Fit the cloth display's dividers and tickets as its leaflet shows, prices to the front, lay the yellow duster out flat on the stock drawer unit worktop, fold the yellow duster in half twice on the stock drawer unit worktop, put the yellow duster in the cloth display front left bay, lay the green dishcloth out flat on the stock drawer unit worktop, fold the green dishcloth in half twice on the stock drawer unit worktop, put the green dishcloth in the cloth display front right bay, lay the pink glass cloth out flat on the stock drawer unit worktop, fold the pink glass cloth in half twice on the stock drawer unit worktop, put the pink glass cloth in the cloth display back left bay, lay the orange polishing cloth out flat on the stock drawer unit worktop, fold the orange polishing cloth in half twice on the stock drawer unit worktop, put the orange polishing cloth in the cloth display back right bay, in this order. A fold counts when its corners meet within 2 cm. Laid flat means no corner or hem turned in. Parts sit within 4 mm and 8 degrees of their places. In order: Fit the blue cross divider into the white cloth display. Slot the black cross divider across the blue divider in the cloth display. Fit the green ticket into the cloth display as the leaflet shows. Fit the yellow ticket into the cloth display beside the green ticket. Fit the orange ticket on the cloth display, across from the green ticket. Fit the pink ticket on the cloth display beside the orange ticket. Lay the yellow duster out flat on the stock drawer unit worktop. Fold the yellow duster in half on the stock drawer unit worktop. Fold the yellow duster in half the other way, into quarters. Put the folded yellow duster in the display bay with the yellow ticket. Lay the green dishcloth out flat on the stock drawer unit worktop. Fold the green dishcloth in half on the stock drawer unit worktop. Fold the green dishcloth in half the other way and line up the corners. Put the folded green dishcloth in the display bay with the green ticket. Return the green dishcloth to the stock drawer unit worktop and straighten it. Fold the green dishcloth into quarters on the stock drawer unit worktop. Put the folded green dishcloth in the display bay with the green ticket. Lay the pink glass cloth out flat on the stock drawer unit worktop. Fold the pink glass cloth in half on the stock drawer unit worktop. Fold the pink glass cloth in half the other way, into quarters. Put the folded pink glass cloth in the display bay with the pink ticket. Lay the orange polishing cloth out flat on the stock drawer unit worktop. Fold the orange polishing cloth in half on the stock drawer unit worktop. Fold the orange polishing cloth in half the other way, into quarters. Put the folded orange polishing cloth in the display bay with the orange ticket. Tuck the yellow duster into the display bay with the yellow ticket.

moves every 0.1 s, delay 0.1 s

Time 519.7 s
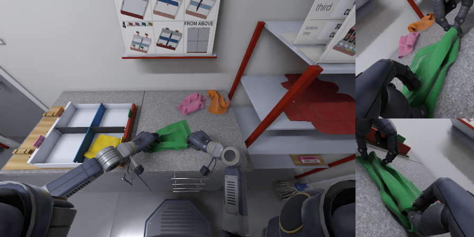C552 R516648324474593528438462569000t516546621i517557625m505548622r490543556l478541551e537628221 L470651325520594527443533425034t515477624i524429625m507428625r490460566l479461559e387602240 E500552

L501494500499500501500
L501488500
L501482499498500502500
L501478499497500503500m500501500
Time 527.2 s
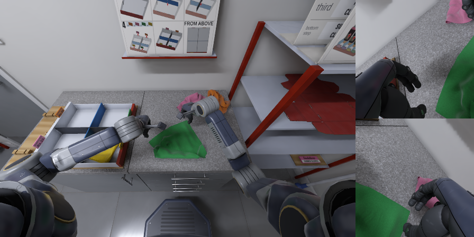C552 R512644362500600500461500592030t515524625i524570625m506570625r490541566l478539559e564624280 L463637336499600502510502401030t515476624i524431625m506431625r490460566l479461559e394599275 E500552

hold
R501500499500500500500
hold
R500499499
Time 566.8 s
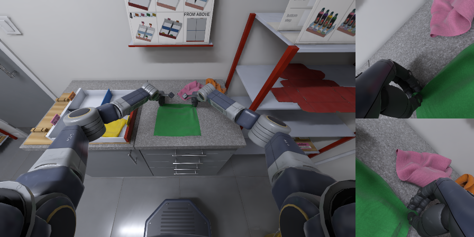C552 R527656399500600501487499599000t517544622i524556624m508554624r491540561l479539555e575592308 L473656400500600501489501401000t517457622i524444624m505448622r490459558l479459552e427586309 E500552

Rt503527485i497484494m497485493l500501498 L501504497499500500500t503472484i496517493m500511494l500499499
R499504498m496485492r499501498l500500498 Lt502471484m500512494r500499499
Rr499501498l500501498 L501504497m501509495r499499499
Rt502528484
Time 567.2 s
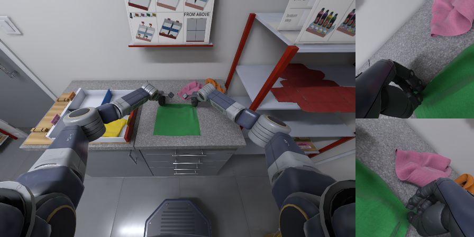C552 R527656399500600502487498599000t518544622i526555624m505549622r490541558l479540553e575592308 L473656400501600501489501401000t518456622i527446624m506450622r490458556l478458551e427586309 E500552

Rt502529484i494484493m500489494r500501499l500501499 Lt502471484m499511494
Lm502509495
Rr500502499
Lt502472484i492517493m498511494
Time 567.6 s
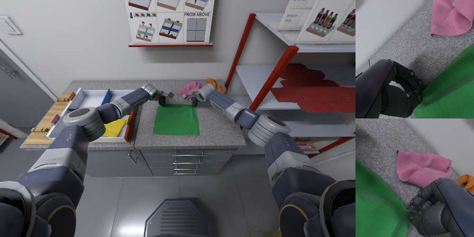C552 R527656399500600502487498599000t515545622i521556625m503548622r490542557l478541551e575592308 L473656400501600501489501401000t518455622i528445624m506450622r490457556l478458551e427586310 E500552

Ri499482492
Lt502471484
Li493518492
Rt502528484i493484493
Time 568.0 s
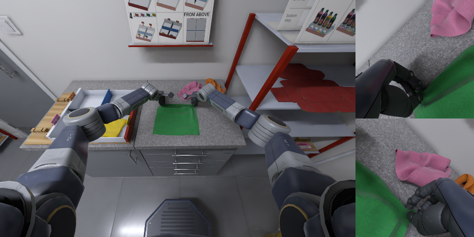C552 R527656400500600502487498599000t518546622i529554624m503547622r490543556l478542551e574592308 L473655400501600501489501401000t518455622i526445625m507450623r490457556l478458551e427586310 E500552

Lt502470483i494519492m498512493
Li496521491
Li497522490
hold
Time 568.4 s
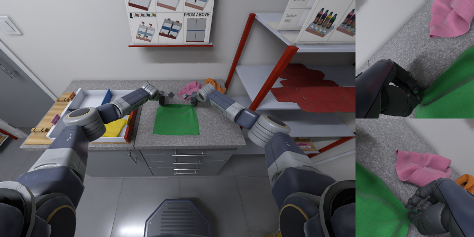C552 R527656399500600502487498599000t516547621i526554625m503547622r490543556l478542551e575592308 L473655400501600501489502401000t518455622i525443626m504453622r490457556l478458551e427586310 E500552

Lm501509494
Li493520491
L502505497
Li494521490
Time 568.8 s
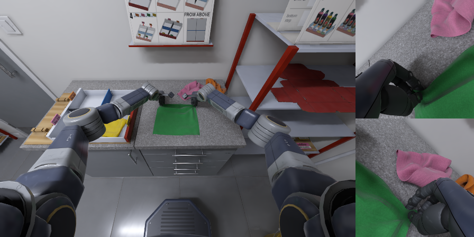C552 R527656399499600502487498599000t516547621i526555625m503547622r490543556l478542551e574592308 L473655400501600501489502401000t517453622i520442626m505454621r490457556l478458551e427586310 E500552

Li499524489
Li498525489
Li493523490
hold
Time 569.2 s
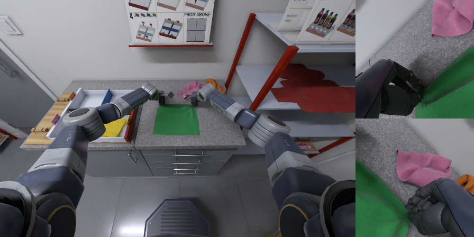C552 R527656399500600502487498599000t516547622i526554625m503547622r490543556l478542551e575592308 L473655400501600502489502401000t520453622i526442626m505456620r490457556l478458551e427586310 E500552

R502503498 L501504497
R501499497 L500500497
R501493496 L500494496
R500485495 L500486494
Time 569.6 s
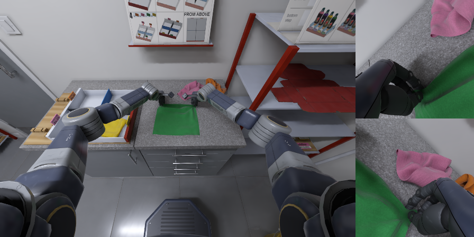C552 R527655398500600501487499599000t516547622i526555625m503547622r490543556l478542551e576592307 L473654399500600501489501401000t519453622i526442627m505456620r490457556l478458551e426585308 E500552

R500479492 L499479492
R500479487 L499480487
R500482483 L498484483
R499486482 L498486482
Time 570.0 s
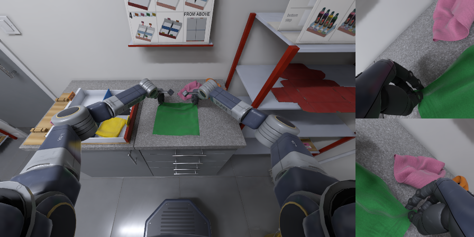C552 R527646393500600501487499599000t516547622i526555625m503547622r490543556l478542551e581591305 L472647394500600501489501401000t519453622i526442627m505456620r490457556l478458551e419583307 E500552

R498487482499501500500e510496497 L498487482e487493496
R499486482 L499487482
R499486482 L499486482
R499486481 L499486482499500501500
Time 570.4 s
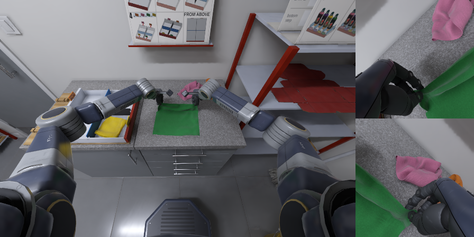C552 R527641386500600501488499599000t516547622i526555625m503547622r490543556l478542551e586590303 L472641387500600501489501401000t519453622i526442627m505456620r490457556l478458551e413581304 E500552

R500487481 L499486482
R500490481 L499490481
R498494480499500500500 L499494479
R498498479e507502495 L498498477e489499493
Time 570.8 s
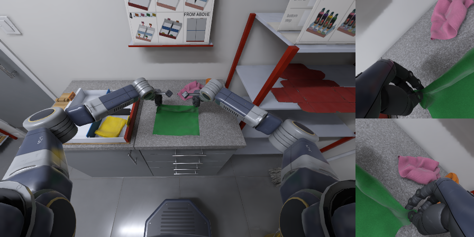C552 R526636378500600500488500599000t516547622i526555625m503547622r490543556l478542551e590591300 L471637379499600500489500401000t519453622i526442627m505456620r490457556l478458551e407580301 E500552

R499502479e507503494 L498502477
R500506480e506506492 L498506479
R499509481e504508492 L499510481
R499512482 L499513483
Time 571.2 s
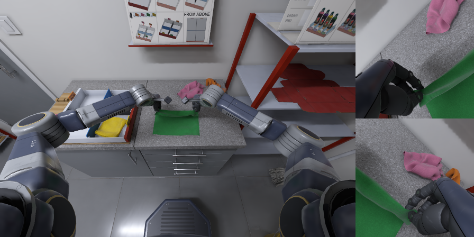C552 R526639369500600500488500599000t516547622i526555625m503547622r490543556l478542551e594593297 L471639370499600500489500401000t519453622i526442627m505456620r490457556l478458551e403581298 E500552

R499514483 L499515483499500500500
R500515483499500500500 L499515483
R500516483 L499515483
R500516483 L499515484
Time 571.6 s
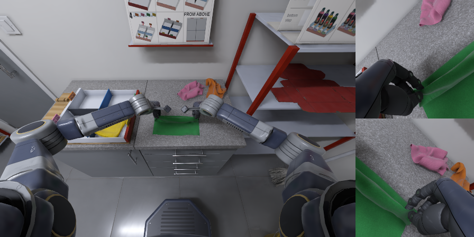C552 R526644363500600499488501599000t516547622i526555625m503547622r490543556l478542551e595597293 L470645364500600499489499401000t519453622i526442627m505456620r490457556l478458551e401585295 E500552

R500515484 L499515484
R499515484e502508491 L499515484e497507493
R499514485500501500500e502507492 L500514484
R499511487 L500511488
